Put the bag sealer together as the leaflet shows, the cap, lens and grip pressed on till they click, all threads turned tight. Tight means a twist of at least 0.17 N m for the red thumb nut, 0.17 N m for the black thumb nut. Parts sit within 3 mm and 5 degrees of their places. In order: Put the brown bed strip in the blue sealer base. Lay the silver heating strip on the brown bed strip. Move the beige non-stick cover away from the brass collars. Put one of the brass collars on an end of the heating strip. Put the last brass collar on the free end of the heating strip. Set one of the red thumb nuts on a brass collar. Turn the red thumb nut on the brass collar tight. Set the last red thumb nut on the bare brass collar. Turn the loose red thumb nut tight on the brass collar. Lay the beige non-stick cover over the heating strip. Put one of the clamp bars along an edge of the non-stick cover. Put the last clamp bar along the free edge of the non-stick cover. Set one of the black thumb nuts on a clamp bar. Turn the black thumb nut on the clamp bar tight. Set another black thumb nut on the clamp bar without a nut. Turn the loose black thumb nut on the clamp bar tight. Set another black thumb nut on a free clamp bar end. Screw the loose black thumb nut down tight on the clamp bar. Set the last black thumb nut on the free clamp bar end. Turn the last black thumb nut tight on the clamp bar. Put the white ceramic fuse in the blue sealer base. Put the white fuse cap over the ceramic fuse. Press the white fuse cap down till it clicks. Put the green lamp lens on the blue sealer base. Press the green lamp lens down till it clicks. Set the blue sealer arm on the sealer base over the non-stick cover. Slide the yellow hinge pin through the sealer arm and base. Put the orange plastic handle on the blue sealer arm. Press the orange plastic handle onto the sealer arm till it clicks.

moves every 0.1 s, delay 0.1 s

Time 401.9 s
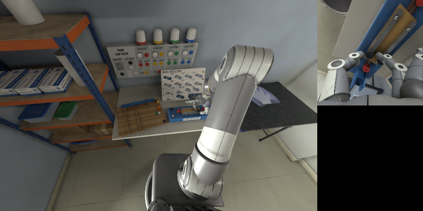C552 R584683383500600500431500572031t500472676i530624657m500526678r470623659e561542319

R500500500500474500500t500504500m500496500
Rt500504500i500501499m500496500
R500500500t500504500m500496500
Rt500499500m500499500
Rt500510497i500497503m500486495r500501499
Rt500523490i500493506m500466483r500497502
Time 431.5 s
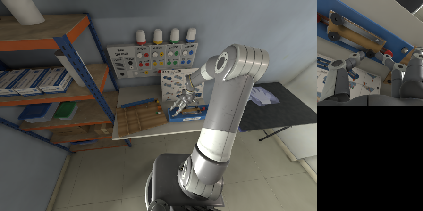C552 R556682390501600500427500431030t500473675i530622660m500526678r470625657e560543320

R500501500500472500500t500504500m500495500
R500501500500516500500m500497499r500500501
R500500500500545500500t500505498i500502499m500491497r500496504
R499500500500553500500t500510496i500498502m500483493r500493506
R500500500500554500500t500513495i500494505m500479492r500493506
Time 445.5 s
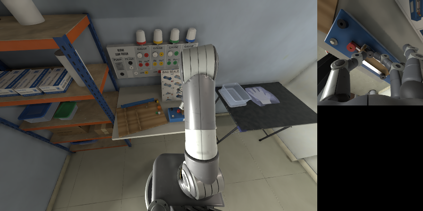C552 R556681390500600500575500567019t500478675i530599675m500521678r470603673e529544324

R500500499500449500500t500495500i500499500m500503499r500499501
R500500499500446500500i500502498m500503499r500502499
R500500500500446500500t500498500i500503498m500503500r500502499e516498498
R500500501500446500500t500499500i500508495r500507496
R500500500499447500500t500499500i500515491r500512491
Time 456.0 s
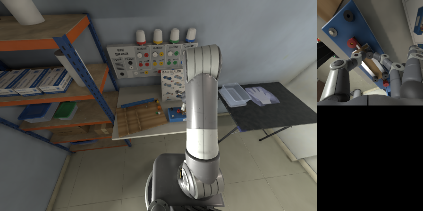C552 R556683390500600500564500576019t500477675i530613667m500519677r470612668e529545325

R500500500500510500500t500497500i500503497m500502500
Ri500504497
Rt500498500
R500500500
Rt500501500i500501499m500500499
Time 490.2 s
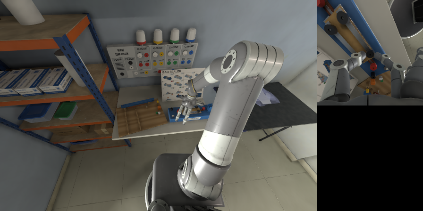C552 R557682379500600500445500416022t500476676i530625656m500522678r470624657e557538315

R499500500500551500500t500510496i500493506m500483494r500493506
R500500500500554500500t500513495i500490508m500480492r500492506
R501500499500554500500i500493505m500482493r500492506e480499502
R500499499500554500500t500514495i500496503m500482493r500492506
R500499499500554500500i500499501r500492505
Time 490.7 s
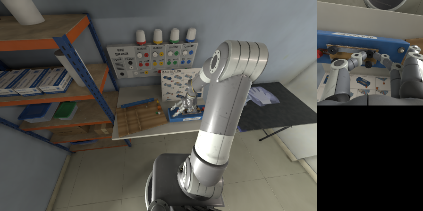C552 R557682379500600500400500504017t500478675i530608670m500518677r470614665e548537316

R500500499500553500500t500510496m500486495r500495503
R499500499500553500500t500503499i500501499m500495499r500502499
R499499499500546500500t500499500m500501500r500506496
R499499499500507500500t500498500m500502500
R499499499500466500500t500497500i500498501m500503500
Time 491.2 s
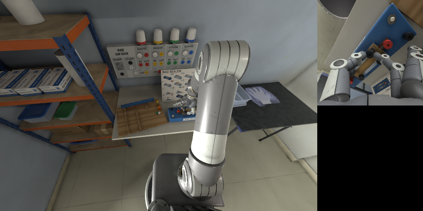C552 R557681379500600500428500569020t500476675i530609670m500520677r470614665e542537316

R500498500500449500500i500497502
R500498500500446500500t500498500
R500499500500446500500i500501500m500501500r500501499e514499498
R500500500500446500500t500498500i500511492m500502500r500505496
R500501500500446500500i500513491m500503500r500507495
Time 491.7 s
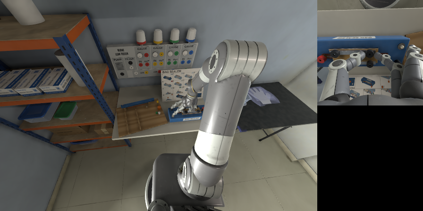C552 R557681379500600500403500474026t500473676i530609669m500523677r470616663e551537315

R501502500500447500500t500504500i500515488m500497501r500509494
R500502500500447500500m500497501
R500501500500455500500m500496500
R500500500500493500500t500501500
R500500500500534500500t500505499i500501499m500490497r500499501
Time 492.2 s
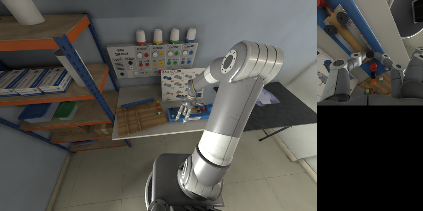C552 R557682379500600500445500416022t500476676i530622659m500521678r470624658e557538314

R499500500500551500500t500510496i500497503m500483493r500495504
R500500500500554500500t500513495i500493506m500479491r500491507e480499502
R500500500500554500500i500491507m500482492r500492507
R500500500500554500500t500513495i500491506m500481492r500492506
R500500500500554500500i500493505r500492505
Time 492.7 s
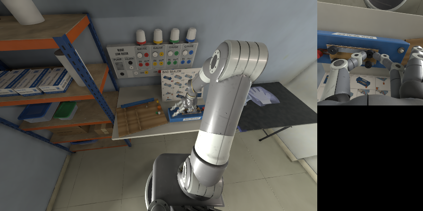C552 R557682379500600500400500504017t500478675i530613667m500518677r470614666e548537316

R500500500500553500500t500510497i500497502m500485495r500495503
R500500500500553500500t500503499i500502499m500495498r500502499
R500499499500545500500t500499500i500504497m500501500r500506496
R499499499500507500500t500498500m500502500
R499499500500466500500t500497500m500503500
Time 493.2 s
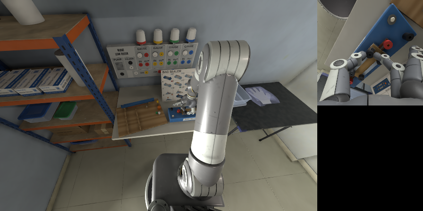C552 R557681379500600500428500569020t500476675i530613667m500520677r470612667e542537316

R500498500500449500500t500497500e514498497
R501498500500446500500r500503498
R500499500500446500500i500502499m500502500r500503498
R501500500500446500500t500499500i500506495m500503500r500505496
R501501500500447500500t500499500i500508494r500505496
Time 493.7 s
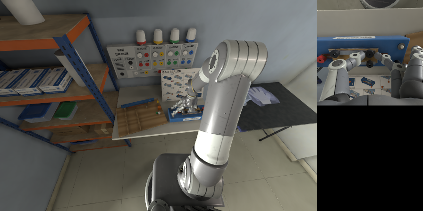C552 R557681379500600500403500474027t500473675i530617664m500523677r470612667e551537315

R500501500500447500500t500503501i500508493m500497501r500512490
R499501500500447500500i500508493
R500502500500454500500t500504500e511502500
R500501500500493500500i500502498m500497499
R500500500500534500500t500507498i500499500m500489496r500501499
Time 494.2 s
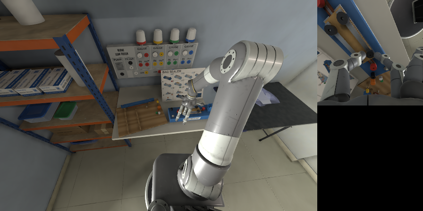C552 R557682379500600500445500416022t500476676i530623659m500521678r470622660e557538314

R500500500500551500500t500512496i500496503m500481493r500497503
R500500500500554500500t500514495i500493505m500479492r500493506
R500500500500554500500t500513495i500494505m500482493r500491507
R500500500500553500500t500511496i500496503m500484494r500492506
R500500500500553500500t500510497i500498501m500486495r500493505
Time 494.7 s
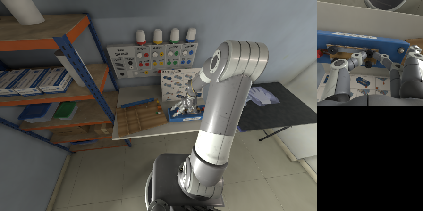C552 R557682379500600500400500503017t500478675i530611668m500518677r470613667e548537316

R500500500500553501500t500507498m500490497r500497502
R500500500500553501500t500502499i500501500m500496499r500501499e481501502
R499500499500549500500t500499500i500501500m500501500r500504497
R499500499500530500500t500498500i500501499m500502500
Rt500497500m500503500
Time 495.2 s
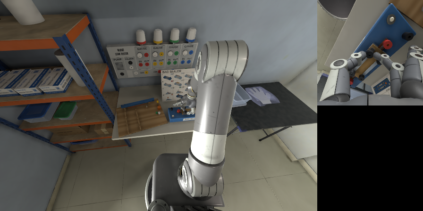C552 R557681379500600501439499579021t500476676i530610669m500520678r470613667e540537317

Rt500496500m500504500
Ri500500501
Rt500498500i500506496m500503500r500505496
R500500500500496500500i500509493m500502500r500508494
R500499500500477499500i500510492m500502500r500508493
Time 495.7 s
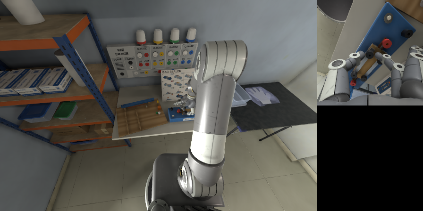C552 R557682379499600500437499578029t500472676i530615665m500524678r470618663e540537317

R500498500500457499500i500509493r500506495
R501498500500448500500i500507493r500504496
R501498500500447500500
R500499501500447500500i500504496
R499500500500447500500r500501499
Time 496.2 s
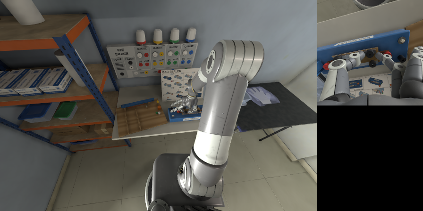C552 R557681379500600500400500494030t500472676i530620661m500526678r470624657e549537315

R500501500500447500500i500505496
R501502500500448500500t500504500m500496500
R500502500500448500500t500505500m500495500e513502500
R500501500500455500500t500505500m500495500
R500500500500493500500t500502499m500497499
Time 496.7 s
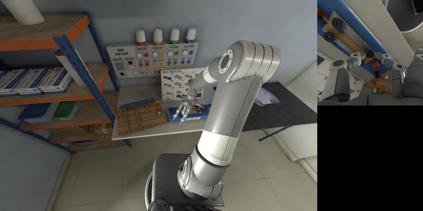C552 R557682379500600500450500413022t500476676i530624658m500522678r470624657e557538314

R500500500500534500500t500506498i500498502m500490497r500496504
R499500500500552500500t500511496i500494505m500482493r500493506
R499500500500554500500t500513495i500492507m500480492r500493506
R500500500500553500500t500513495i500492506r500492506
R500500500500554500500t500514495i500492506m500482493r500492506
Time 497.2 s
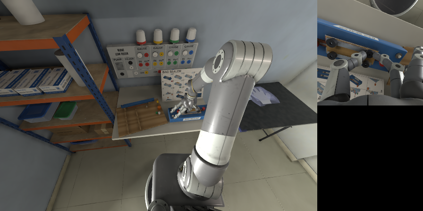C552 R557682379500600500402500482016t500478675i530617664m500518677r470617663e550537315

R500500500500554500500i500492506r500492506
R500500500500553500500t500510497i500495503m500486495r500495503e481500503
R500500500500553501500t500503499i500501499m500495498r500502499
R499500499500546501500t500499500i500505496m500501500r500505496
R499500499500507500500t500498500m500502500
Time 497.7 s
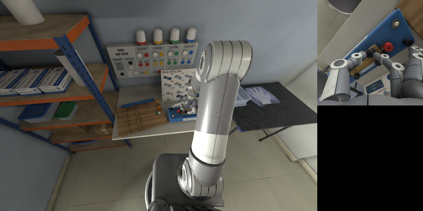C552 R557682379499600500432499574018t500477675i530612667m500519677r470613666e541537317

R499499499500466499500t500497500i500503498m500503500
R500498500500448500500t500497500m500503500
R501498501500445500500
R501499501500446500500e514500497
R500500500500447500500i500504497m500502500r500505497
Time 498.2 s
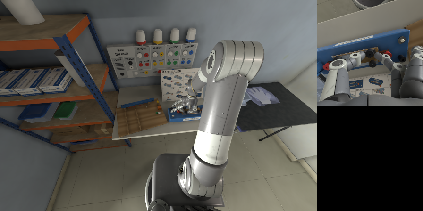C552 R557681379500600500400500495025t500474675i530615665m500522677r470615664e548537315

R499501500500447500500t500499500i500506495m500503500r500507495
R500501500500447500500t500503501i500508493m500497501r500508493
R501501500500447500500t500504501
R500501500500454500500t500504500
R500501500500493500500t500503499i500501499m500496499r500504496
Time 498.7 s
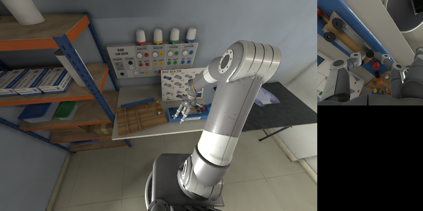C552 R557681379500600500450500413022t500476676i530624658m500521679r470620661e558538314

R500501500500534500500t500506498i500496504m500490497r500502498
R499501500500551500500t500509497i500493506m500485494r500498502
R500500500500554500500t500510497i500493506m500485494r500495504e480498503
R500500500500554500500i500492506r500494505
R500500500500554500500t500509497i500492506m500488495r500493505
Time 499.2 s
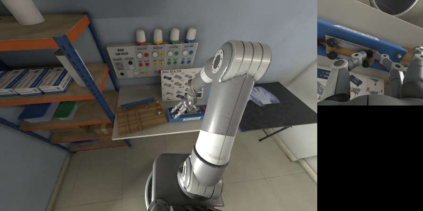C552 R557682379500600500402500483017t500478675i530617664m500518677r470615666e549537316

R500500499500554500500t500508497i500492506m500489496
R500500499500553500500t500506498i500495503m500492497r500498501
R499500499500553500500t500502499i500501499m500497499r500504497
R499500499500546500500t500499500i500505496m500501500r500507495
R499499499500507500500t500498500m500502500
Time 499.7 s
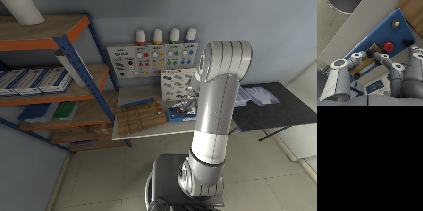C552 R557682379500600500432500574019t500477676i530612667m500520678r470608670e541538317

R499499499500466500500t500497500m500503500
R500498500500448500500t500496500m500504500
R501498501500446500500e515499497
R500499500500446500500i500502499m500503500r500505496
R500500500500446500500i500506496r500509493
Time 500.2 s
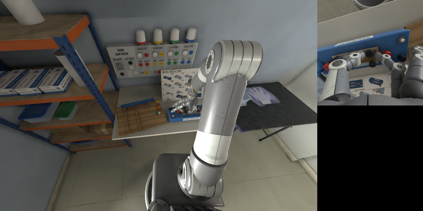C552 R557681379500600500400500495028t500473676i530615664m500524678r470611668e549537315

R501501500500447500500i500507494m500502500
R500502500500447500500t500504500i500507494m500496500r500513489
R500502500500447500500t500505500
R500501500500455500500
R500500500500493500500t500501500
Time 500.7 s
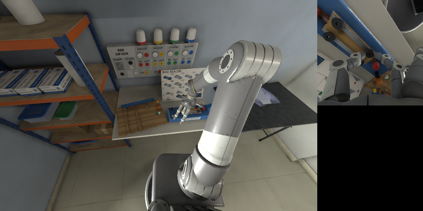C552 R557682379500600500450500414022t500476676i530625657m500521678r470620661e558538314

R500500500500534500500t500506498i500498502m500491497r500502498e486498502
R499500500500551500500t500511496i500494505m500483493r500498501
R500500500500554500500t500513495i500492507m500479492r500495504
R500500500500554500500t500513495i500492506m500482493r500494505
R500500500500554500500i500492506m500482493r500495503
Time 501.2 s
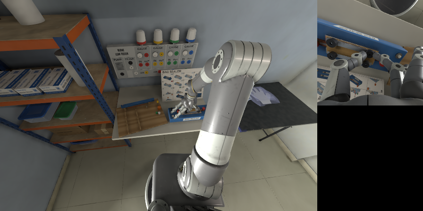C552 R557682379500600500401500483016t500478675i530617663m500518677r470613667e550537315

R500500500500553500500i500492506r500496502
R500500500500553500500t500510497i500495503m500486495r500498501
R500500499500553501500t500503499i500501499m500495499r500501500e481501502
R500500499500546501500t500499500i500505496m500501500r500503498
R499499499500507500500t500498500m500502500r500501499
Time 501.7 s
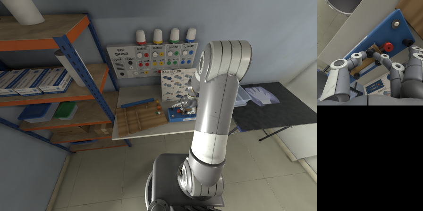C552 R557681379500600500432499573018t500477675i530613667m500519677r470611668e541537317

R499499499500466499500t500497500i500503498m500503500r500501499
R500499500500449500500t500497500r500500501
R501498500500446500500r500499501
R501498500500446500500r500501500
R500500500500446500500t500499500i500504497m500503500r500506496
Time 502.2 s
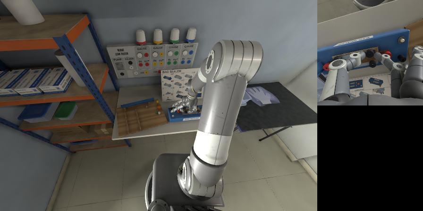C552 R557681379500600500400500495024t500474675i530616664m500522677r470610669e549537315

R500501500500447500500t500499500i500506495m500504500r500510492
R500502500500447500500t500503501i500508493m500498501r500512490
R500502500500447500500r500509492
R500501500501454500500t500504500e511501499
R500500500501493500500i500501499m500496499
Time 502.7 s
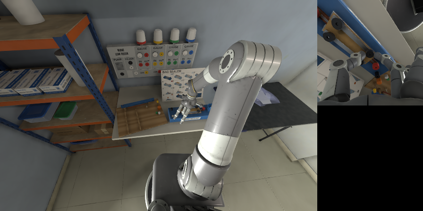C552 R557682379500600500450500413022t500476676i530624657m500521678r470621661e557538314

R500500500500534500500t500507498i500496503m500489496r500502499
R499500500499551500500t500512496i500493506m500482493r500498502
R500500501500554500500t500513496i500492506m500482493r500493505
R500500500500553500500i500492506m500484494r500492506
R500500500500553500500t500510497i500492506m500487495r500492506
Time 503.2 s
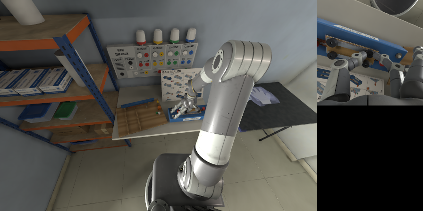C552 R557682379500600500402500482016t500478676i530616664m500518677r470615665e550537315

R500501500500553500500t500508497i500492505m500489496r500492505
R500500500500553500500t500505499i500495503m500493498r500495503
R500500499500553501500t500502499i500502499m500497499r500501499e481501503
R499500499500549501500t500499500i500506496m500501500r500506496
R499500500500530500500t500498500m500502500
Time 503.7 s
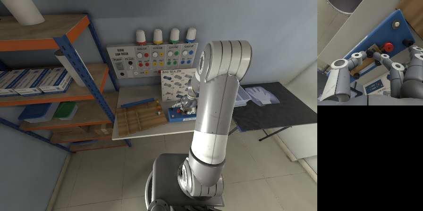C552 R557682379500600500433499574019t500477676i530612666m500519678r470611667e540538317

Rt500497500m500503500
Rt500496500m500504500
Rt500495500i500505496m500505500r500505496
Rt500497500i500507495r500508494
R500500500500496500500i500507495r500508493
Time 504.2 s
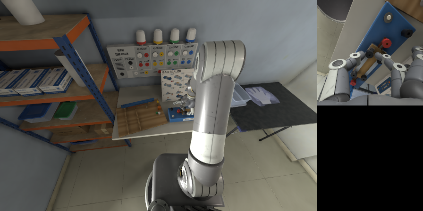C552 R557682379500600501439500579029t500472676i530618662m500525678r470618663e539538317

R500500500500477500500i500506496r500506495
R501499500500457500500m500501500
R501498500500448500500
R500498500500447500500i500501499r500501499
R500498500500447500500
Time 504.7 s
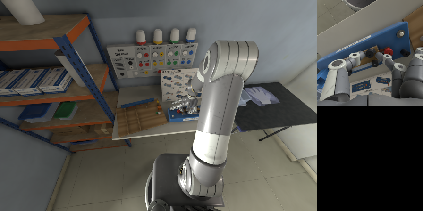C552 R557681379500600500401500515031t500472676i530623659m500526678r470624657e547537316

R500499500500447500500
R500501500500448500500
R500502500500448500500t500505500m500496500
R500502500500447500500e513502498
R500501500501455500500t500505500m500496500
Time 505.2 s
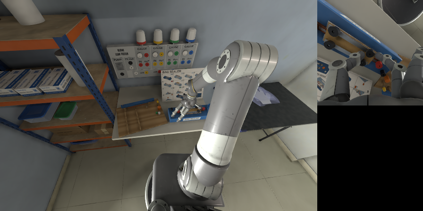C552 R557681379500600500437500422025t500475676i530623659m500524678r470625657e556538314

R500501500500493500500t500501500m500499500
R500500500500534500500t500505498i500500499m500493498r500498502
R499500500500552500500t500510497i500497503m500485495r500493506
R499500500500554500500t500515495i500493505m500479492r500493506
R500500500500554500500i500492506r500492506
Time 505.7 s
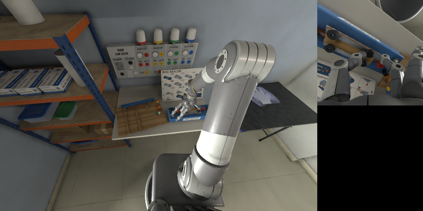C552 R557682379500600500407500463016t500478675i530619662m500518677r470620661e552537315

R500500500500554500500t500514495i500492506r500492506
R500500499500553500500t500512496i500492505m500483494r500492506e481500503
R499500499500553501500t500508497i500495503m500489496r500495503
R499500499500553501500t500503499i500501499m500496499r500501499
R499500499500546500500t500499500i500506496m500501500r500505496
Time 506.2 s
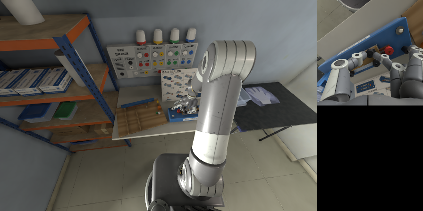C552 R557682379500600501421499561017t500479675i530609669m500519677r470611668e542537316

R499500499500507500500t500498500m500502500
R499500499500466500500t500497500m500503500
R500499500500448500500t500497500m500504500
R500499501500446500500
R500499500500446500500t500498500e513500498
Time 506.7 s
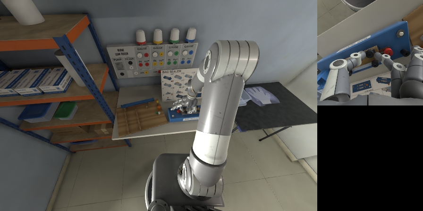C552 R556681379500600500401500516025t500474676i530614665m500523677r470615664e547537315

R501500500500446499500t500498500i500504497m500501500r500503498
R500501500500447499500i500507495m500502500r500506496
R500502500500447500500t500504500i500510492m500497501r500509493
R500502500500447500500t500505500r500506495
R501501500500455500500
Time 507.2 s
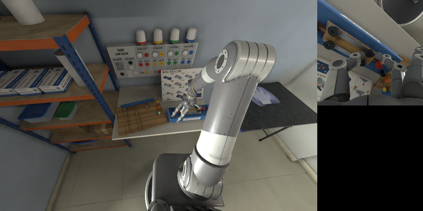C552 R557682379500600500437500423023t500476676i530624658m500522678r470624658e555538315

R500500500500493500500t500503499i500501499m500496499r500500499
R499500500500534500500t500507498i500497502m500489496r500498501
R499500500500551500500t500511496i500494505m500482493r500495504
R500500500500554501500t500512495i500491507m500482492r500494505
R500500500500554501500t500513496i500493505m500483494r500494504
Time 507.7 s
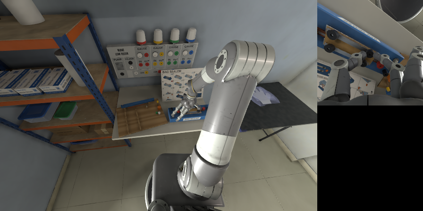C552 R557682379500600500407500463017t500478675i530615665m500518677r470615665e552537315

R500500500500554500500t500511496i500495504m500485494r500495503e480500503
R500500500500554500500i500499501r500496503
R499500499500553500500t500508497i500501499m500489496r500501499
R499500499500553500500t500503499i500501499m500496499r500504497
R499500499500545500500t500499500m500501500r500504497
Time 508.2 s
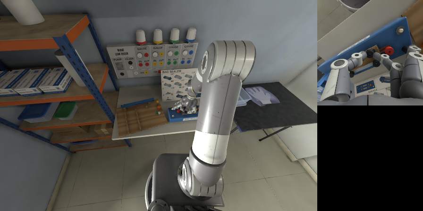C552 R557682379500600501421500562017t500478675i530608670m500519678r470606672e542537316

R499499499500507500500t500498500m500502500
R499499499499466500500t500497500m500503500
R500499500499449500500t500497500m500504500
R501498501500446500500t500497500e515499497
R500499500500446500500
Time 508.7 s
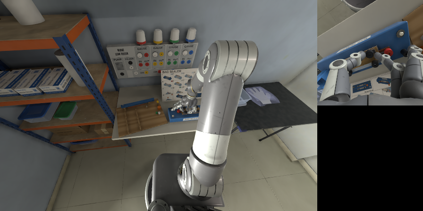C552 R557681379500600500401500516026t500474676i530609669m500523678r470606672e546537315

R500500500500446500500i500507495m500502500r500511492
R501501500500447500500t500499500i500511492m500502500r500509493
R500501500500447500500t500504500i500515488m500496500r500517486
R500502500500447500500m500496500
R500502500500455500500t500504500m500496500r500513489
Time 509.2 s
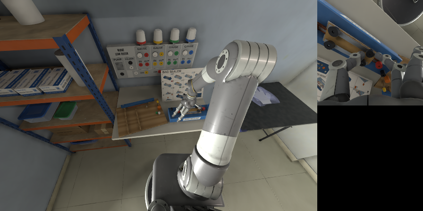C552 R557682379500600500437500423023t500475676i530622660m500522678r470616664e556538315

R500501500500493500500i500502498m500497500
R500500500500534501500t500506498i500499500m500490497r500504496
R500500500500551500500t500511496i500496503m500482493r500499501e482498503
R500500500500554500500t500513495i500493505m500480492r500495504
R500500500500554500500i500494505m500482492r500494505
